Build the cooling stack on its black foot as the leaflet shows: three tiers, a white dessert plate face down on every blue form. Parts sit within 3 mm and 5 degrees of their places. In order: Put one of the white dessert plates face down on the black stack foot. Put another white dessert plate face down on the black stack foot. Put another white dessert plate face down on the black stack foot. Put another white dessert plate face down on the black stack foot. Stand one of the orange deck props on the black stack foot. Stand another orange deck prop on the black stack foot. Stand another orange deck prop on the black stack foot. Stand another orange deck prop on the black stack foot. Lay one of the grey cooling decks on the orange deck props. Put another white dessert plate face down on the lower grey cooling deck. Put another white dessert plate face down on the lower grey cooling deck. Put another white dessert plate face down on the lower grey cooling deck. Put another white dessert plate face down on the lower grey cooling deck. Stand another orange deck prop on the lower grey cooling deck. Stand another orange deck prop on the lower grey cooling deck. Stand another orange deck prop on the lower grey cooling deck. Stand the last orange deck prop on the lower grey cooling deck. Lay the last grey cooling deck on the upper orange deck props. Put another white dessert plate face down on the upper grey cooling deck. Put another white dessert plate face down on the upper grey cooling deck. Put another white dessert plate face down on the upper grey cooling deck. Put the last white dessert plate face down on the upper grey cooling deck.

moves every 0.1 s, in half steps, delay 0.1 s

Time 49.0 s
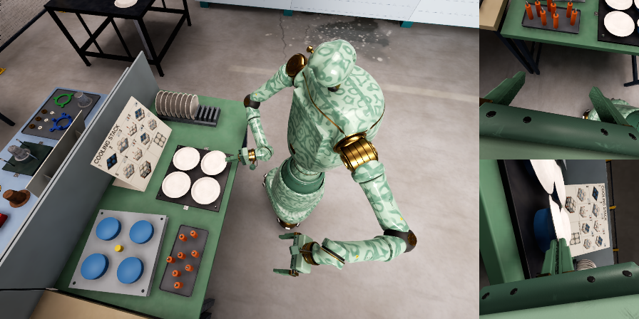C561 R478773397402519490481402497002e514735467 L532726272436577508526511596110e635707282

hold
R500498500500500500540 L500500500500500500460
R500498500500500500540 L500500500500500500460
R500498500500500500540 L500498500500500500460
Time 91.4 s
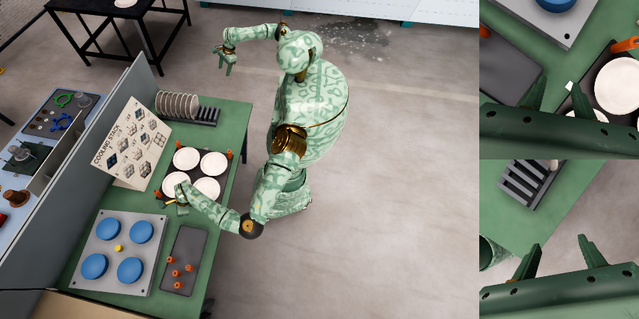C561 R474732525475597494440489579063e556689552 L422760321466594494484500599042e504704295

L422494481500536500500
L429496484499530502500
L447500487499520502500
L466504492499510502500
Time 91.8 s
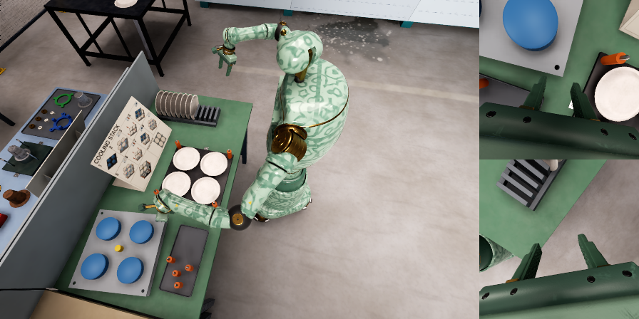C561 R474732525475597494440489579063e556689552 L406759317467594503509500600042e494707304

L484502495499504502500
L496500499
L500500500
hold
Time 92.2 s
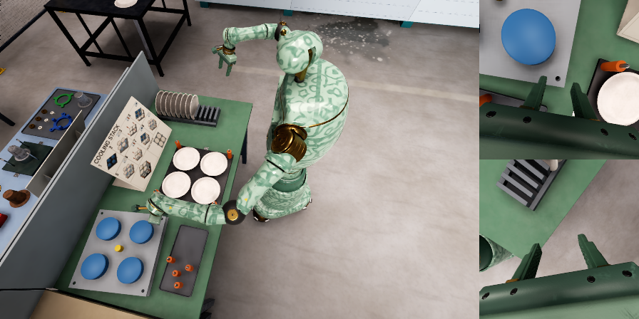C561 R474732525475597494440489579063e556689552 L402759317466594504512500599042e493707306

hold
B499504498
B498510495
B497516492
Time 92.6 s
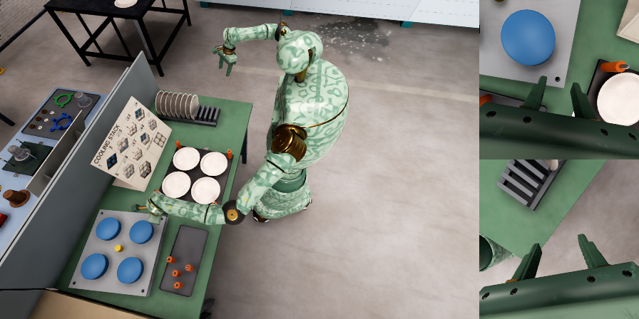C561 R475733524475597494440489579063e557689550 L402759316466594504513501599042e492707304

B496522489
B496528485
B495533482
B494538480
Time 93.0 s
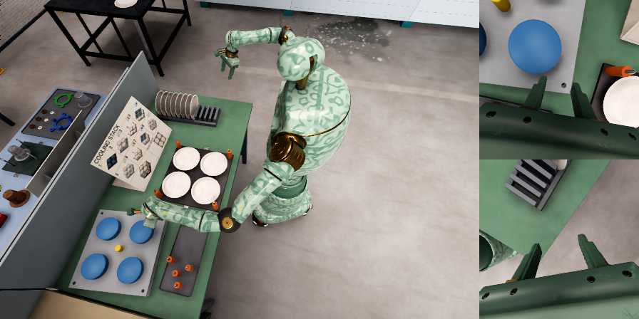C561 R478732517474597495443489581063e560689542 L398759312466594505516500599042e488707299

B493542478
B492546476
B492549475
B492551474
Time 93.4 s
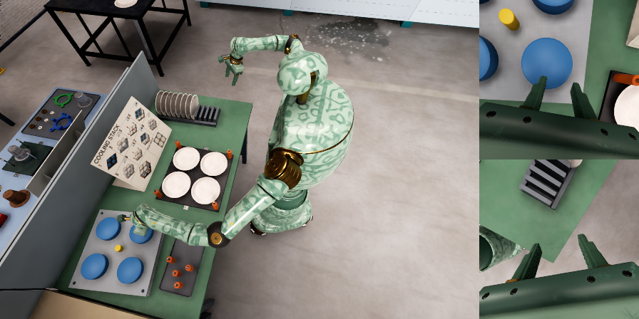C561 R485732504474597497449489585063e568689524 L390759305467594508523500597042e480707286

B492553473
B492553472
B491553472
B491552473
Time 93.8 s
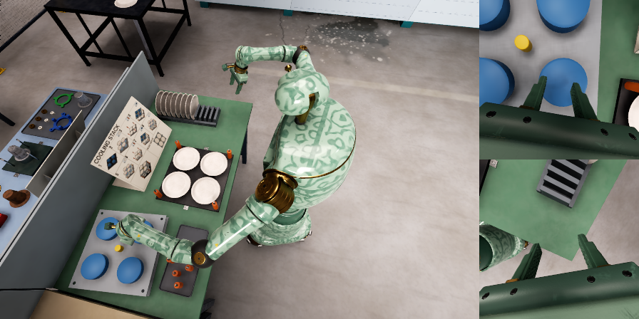C561 R492732485474597499457489590063e577689495 L378760296468594511532500595042e464707267

B492551474
B493549475
B493545476
B493541478
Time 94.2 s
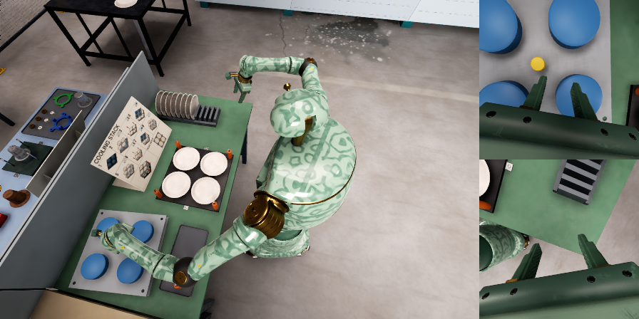C561 R496732469474597502464489593063e582689472 L368760290469594513540500592042e452707254

B494536481
B495531484
B495527487
B496521489
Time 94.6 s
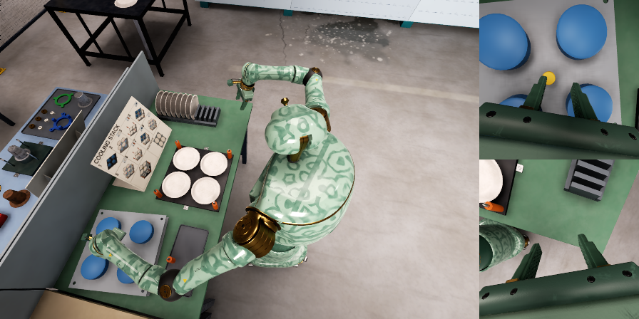C561 R498732459474597503469489594063e584689457 L361760286469594515544500590042e443707246

B498514492
B499508496
hold
hold
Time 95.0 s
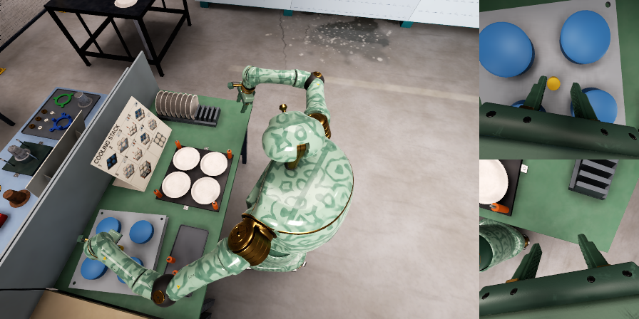C561 R499732456474597503471489595063e585689453 L359760285470594515546500589042e440707244

hold
L500510497500500500508
L499524494
L500538493
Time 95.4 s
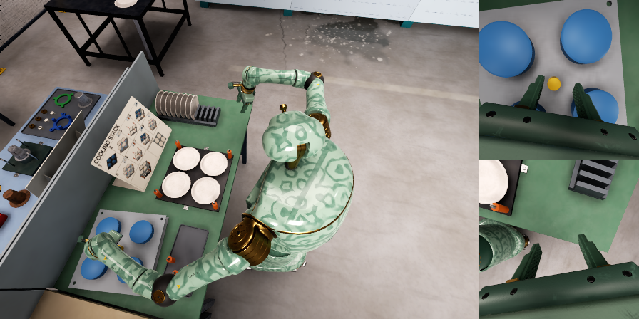C561 R499732456474597503471489595063e585689453 L359761285470594515546500589050e440708244

L500544493
L501540496
L501534496
L500528497
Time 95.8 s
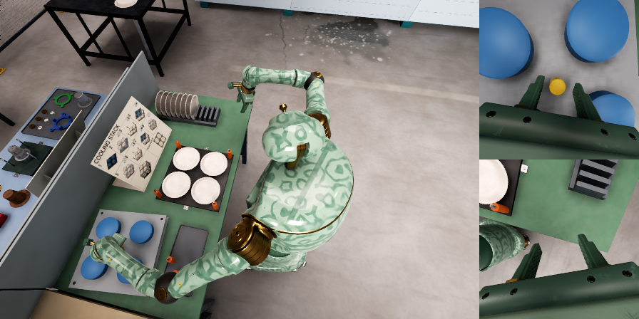C561 R499732456474597503471489595063e585689453 L359771283470594515546500589050e441711246

L500522500
L501512498
hold
hold
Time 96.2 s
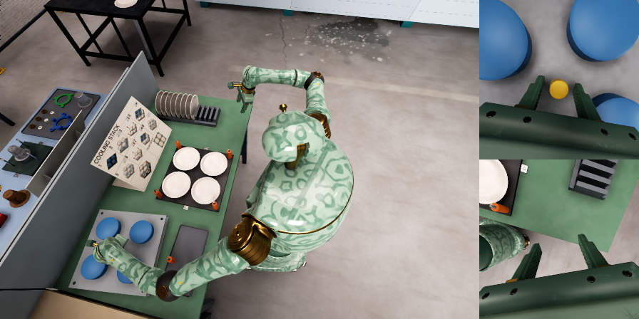C561 R499732456474597503471489595063e585689453 L359774283470594515546500589050e441713247

hold
L500500500500500500460
L500500500500500500460
L502498501502500501460
hold
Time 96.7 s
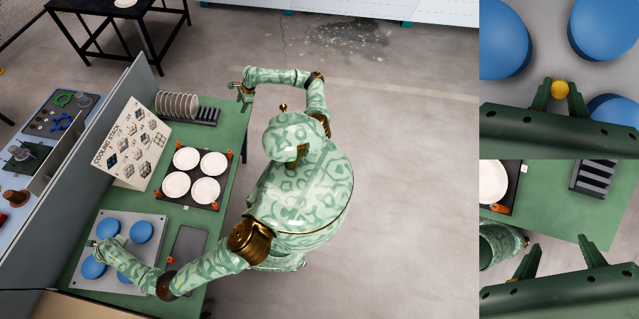C561 R499732456474597503471489595063e585689453 L359775283470594515546500589027e441713247

L500496500
L500486500
L500470500
L503442500
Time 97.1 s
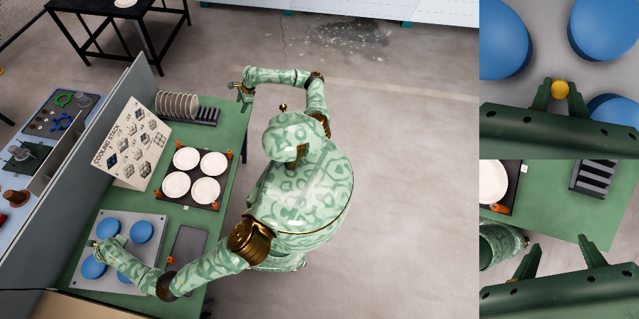C561 R498732456474597503471489595063e585689453 L359774283470594516546500589027e441712246

L510422503500500500500
L535420514
L556436525502502501500
L569458532502504501500
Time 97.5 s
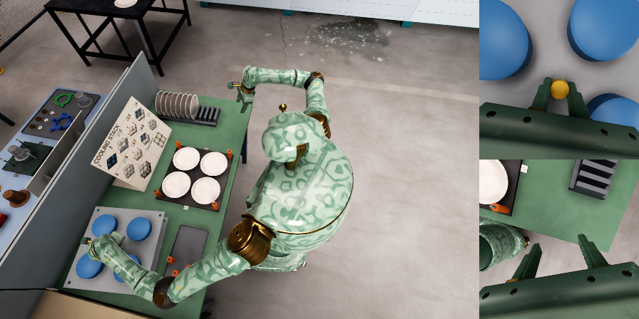C561 R499732456474597503471489595063e585689453 L364759285469594515545500589027e443707238

L575474540501506498500
L577482544
L577486548502504501500
L576490552502504501500
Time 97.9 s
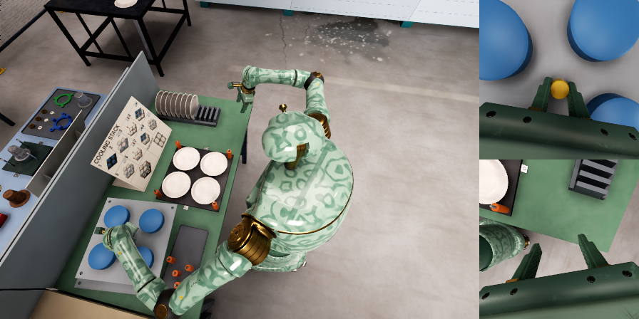C561 R499732456474597503471489595063e584689453 L380755294470594516547500588027e446705232

L573490556501504498500
L568492559501506498500
L566492562
L563492566502504501500
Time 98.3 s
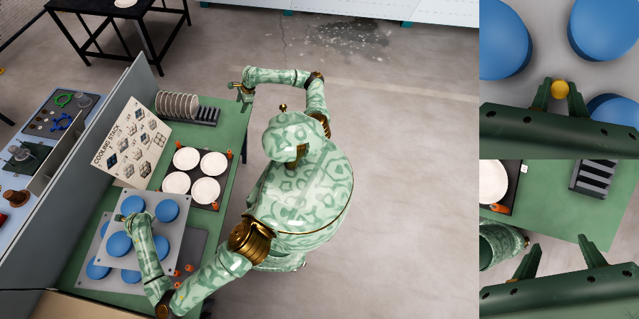C561 R499732456474597503471489595063e584689453 L395754306470594516549500587027e445707234

L560490570502504501500
L556492572
L553494573501504498500
L552494574501506498500
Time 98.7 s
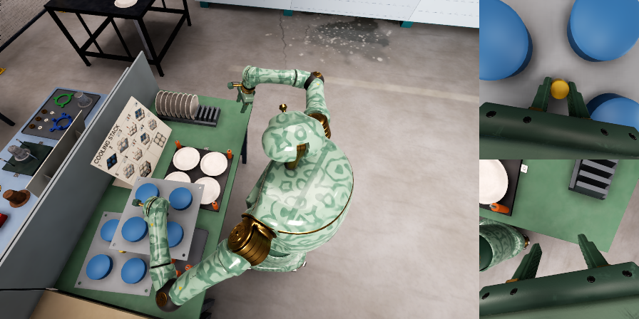C561 R499732456474597503471489595063e584689453 L406754320470594516550501587027e443711242

L549492575
L545492577502504501500
L544494578503506500500
L544494578503506500500
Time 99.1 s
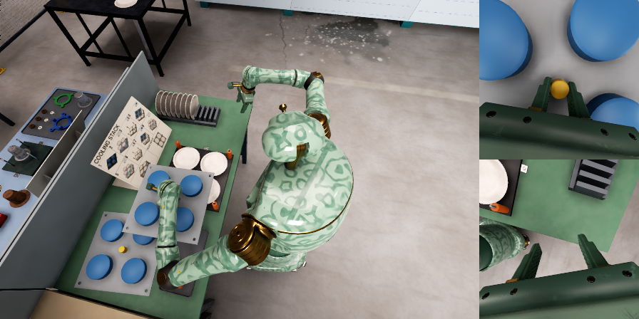C561 R499732456474597503471489595063e584689453 L416754336470594517552501586027e440716256

L542492577
L541492579502504501500
L540494580
L537494581501504498500
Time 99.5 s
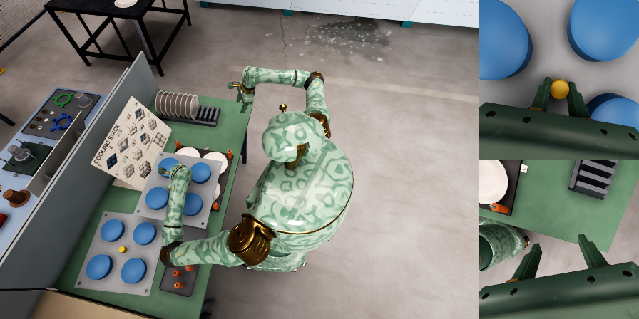C561 R499732456474597503471489595063e584689453 L425754354471594518554500584027e439718274

L536494578e517508581
L535494577502504501500e519506577
L532496570
L524496551
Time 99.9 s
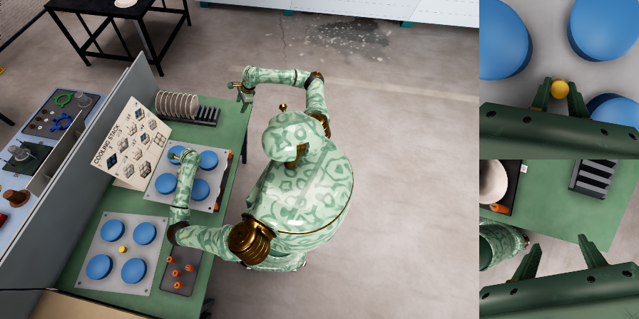C561 R499732456474597503471489595063e584689453 L432754372471594519556501583027e442720292

L514496531
L508494513
L503494502
hold
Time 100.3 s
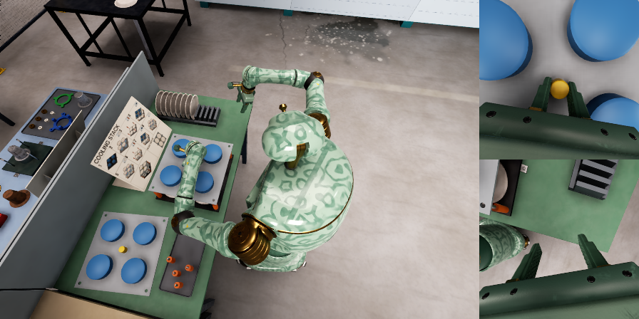C561 R499732456474597503471489595063e584689453 L436755380471594519556500583027e444719300

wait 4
L502492497
hold
hold
hold
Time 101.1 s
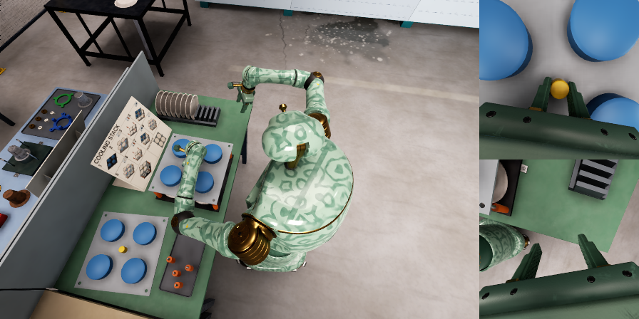C561 R499732456474597503471489595063e585689453 L436754380472594519556500583027e444719299

L500504497
L500514497500498500500
L500520497
L500518497499500502500
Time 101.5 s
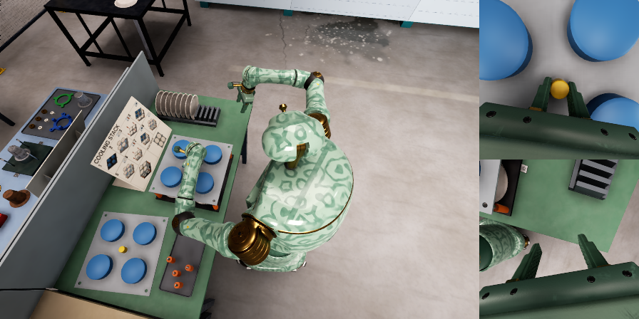C561 R499732456474597503471489595063e585689453 L436758380472594519556500583027e445721299

L501516496
L502516497
L501514498
L501512498
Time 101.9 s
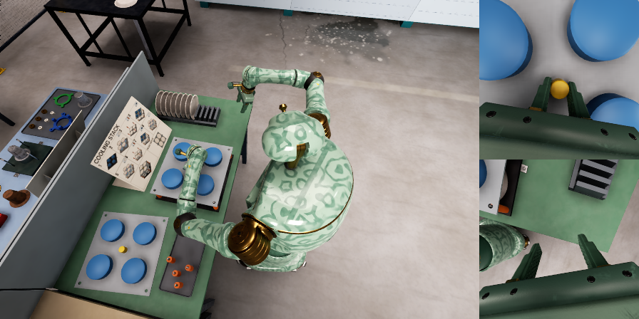C561 R499732456474597503471489595063e585689453 L435763379471594519556501583027e446723298

L501512498
L501510498
L501502498
L501498498
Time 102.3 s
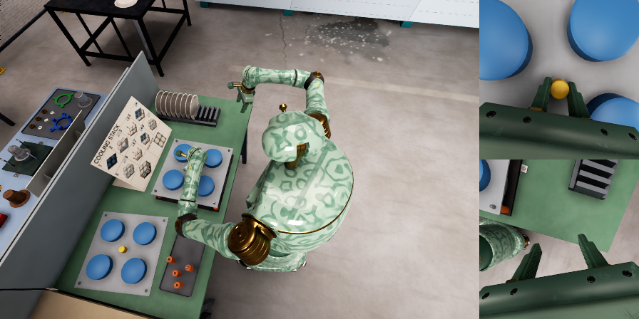C561 R499732456474597503471489595063e585689453 L435766379471594519556501583027e447724298

hold
hold
L501494498500500500500
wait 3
R501498498500500500461 L500498500500500500523
hold
hold
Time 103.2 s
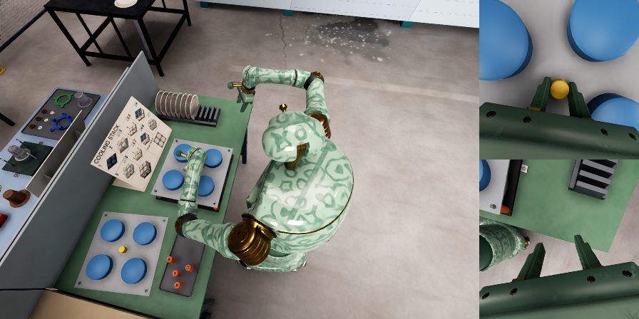C561 R499732456474597503471489595024e584689453 L435765379471594519556501583050e447724298

hold
R502498501 L501496498
R505494506498500503500 L501484498
R514498515494498505500 L498464493502500501500
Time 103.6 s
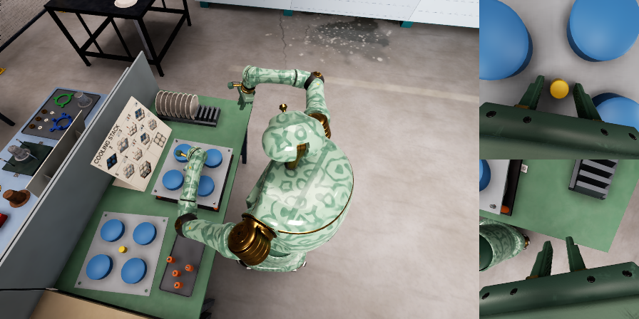C561 R499732457473596502471490595024e585689453 L435764379471594519556500583050e446723298

R524514528487496510500 L489438482503500502500
R529530537484496515500 L477424467506502502500
R531538539482496517500 L462428451510502503500
R526538532485496514500 L450436434515504504500
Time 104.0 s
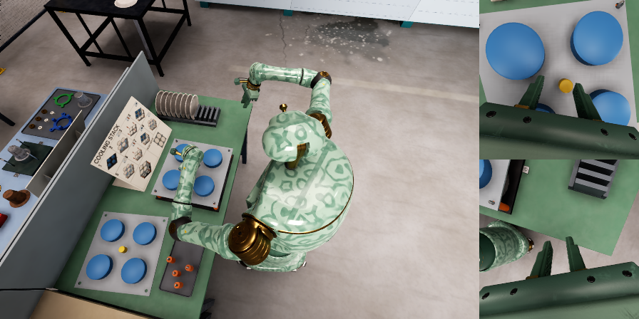C561 R504737463466594492469497595024e592688451 L432751374470593523557498582050e442720294

R517528521490498510500 L443444426515504504500
R508516509 L441450425515504504500
L442454424515504504500
R502502501 L442458421515504504500
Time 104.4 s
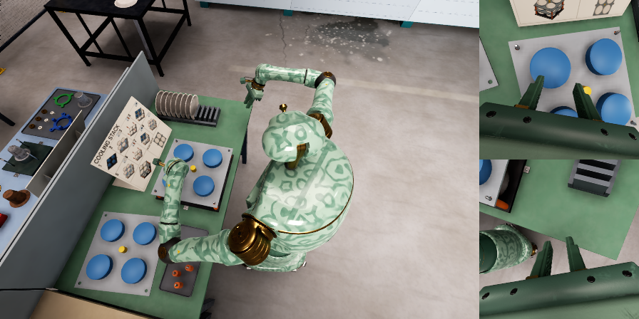C561 R507742467460591486467501594024e597687450 L418738356468588536560489579050e437715269

L439460421515504504500
L439462421515502504500
L439464421515502504500e521482413
L441468422514504505500e524482418
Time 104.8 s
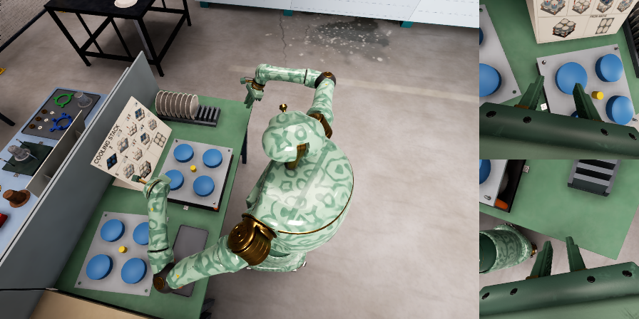C561 R507742467460591486467501595024e597687450 L404729339467582547562482576050e440710248

L442474424514504505500e525478424
L451482433510502503500e524480438
L463492452506500502500
L481500473
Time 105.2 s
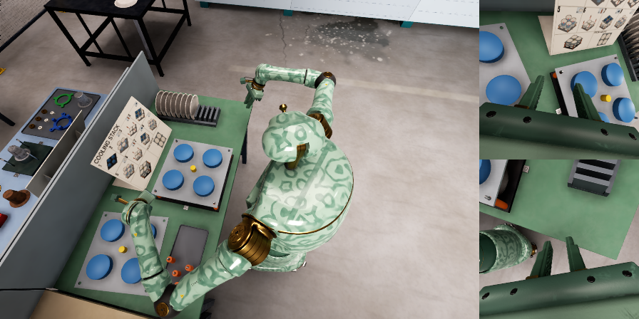C561 R507742467461591486467501595024e597687450 L394725326466577554564478573050e444707236

L493502490502500501500
hold
hold
hold
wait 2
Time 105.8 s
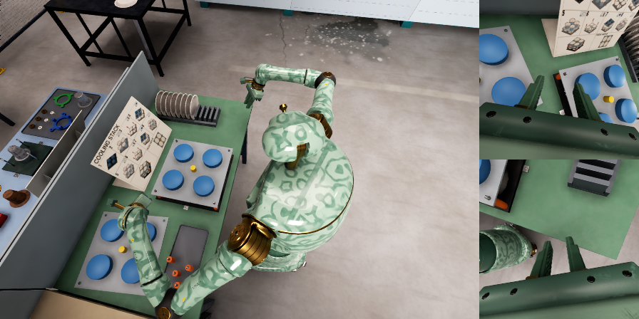C561 R507742467461591486467501595024e597687450 L393726323465576554565477573050e445706233

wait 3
B499497503
B499493507
R503500500499500502500 B499488511
R502500501 B498484515
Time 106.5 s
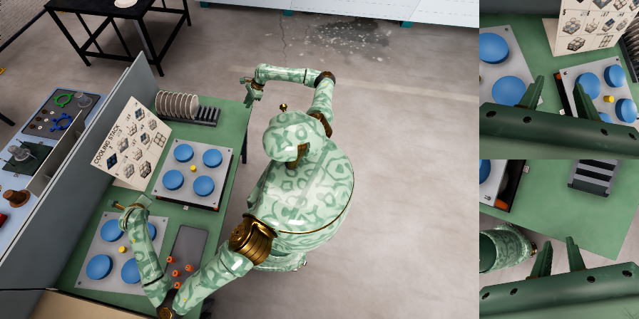C561 R507742468461591486466501594024e596687451 L393726323465576554564477574050e447706234

B497481519
B496477523
B496472527
B496469530
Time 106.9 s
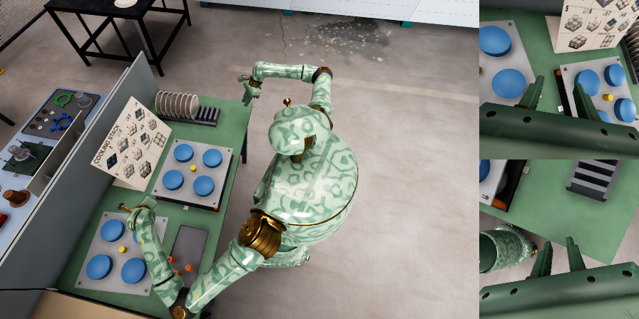C561 R504742471461591483461501592024e594687460 L399726320462576552560477577050e458706234

B495466533
L500500500 B495462537
B495459540
B494457542
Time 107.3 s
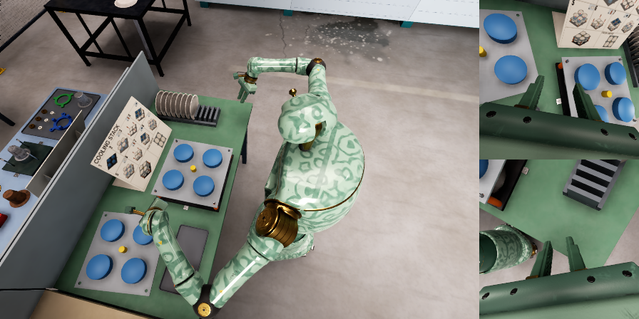C561 R497742478463591478451501587024e587687480 L411726316456576547550477584050e482706238

B494454544
B494452547
B494450549
B493448550
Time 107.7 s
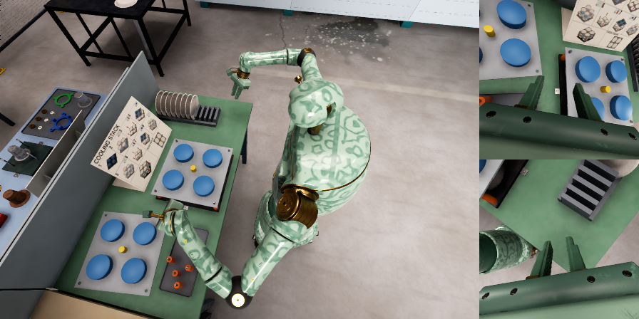C561 R488742486467591473439501579024e576687501 L425726313450576540538477590050e507706246

B493447551
B494446552
B494445553
B493445553
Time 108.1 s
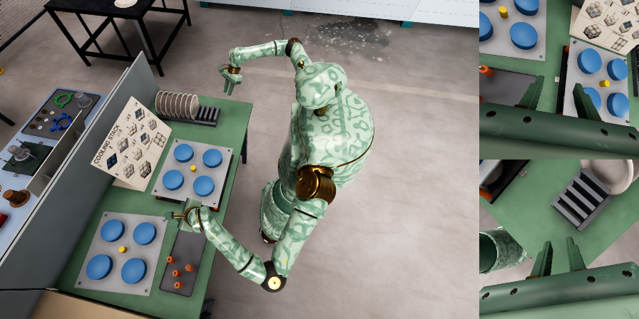C561 R476742492472591469427501568024e561687522 L442726312444576532523477595050e534706259

B493445553
B494446553
B494447552
B493448551
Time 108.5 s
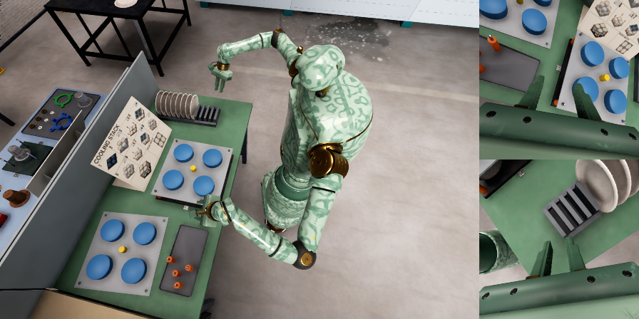C561 R465742497476590465418501557024e547687536 L457726313440576523509477597050e552706272

B493448550
B494450548
B494452546
B494455544
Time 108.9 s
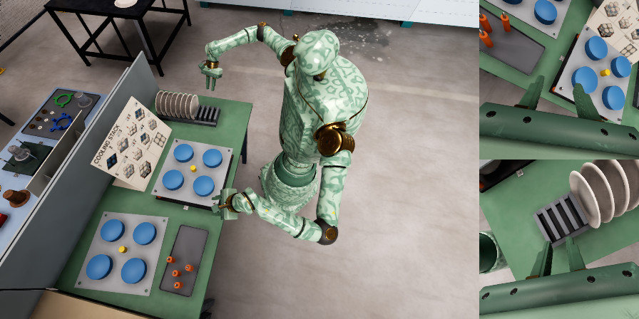C561 R451742500483590461409501542024e523687554 L475726318437576513492477597050e578706295

B495457542
B495460539
B495463536
B495466532
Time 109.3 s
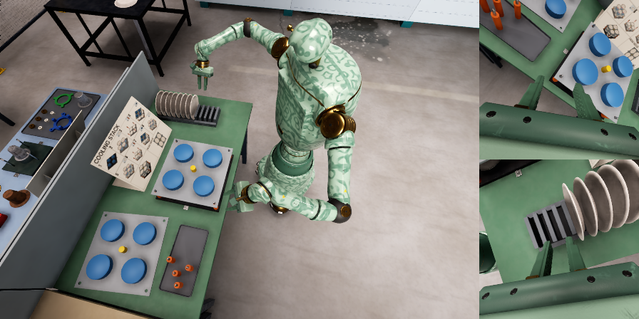C561 R440743500488591459405501530024e506687563 L487726323436576505480477595050e592706313

B496470529
B496474526
B497477523
B497481519
